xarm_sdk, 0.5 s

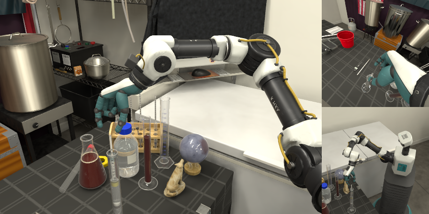R 497 -397 393, 23 34 -91, 82 -57 0, 26, tips 15 18 124, 15 75 125, 6 43 75, -10 40 66, -22 39 60. Camera 464 205 744, -16 -88 -45, -99 17 0
arm.set_servo_cartesian([497.3, -396.7, 392.7, -179.9, -24.2, 54.9])
arm.set_gripper_position(233)
arm.move_thumb(15.3, 18.1, 124.4)
arm.move_index(15.0, 75.4, 125.4)
arm.move_middle(5.9, 43.4, 74.7)
arm.move_ring(-10.0, 40.3, 66.4)
arm.move_little(-21.5, 39.0, 60.0)

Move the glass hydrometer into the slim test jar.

arm.set_servo_cartesian([496.0, -397.8, 366.6, -179.9, -24.2, 54.9])
arm.set_gripper_position(143)
arm.move_thumb(15.4, 25.2, 124.4)
arm.move_index(15.2, 66.6, 125.4)
arm.move_middle(5.9, 43.5, 74.8)
arm.move_ring(-10.0, 40.3, 66.5)
arm.move_little(-21.3, 39.0, 60.1)
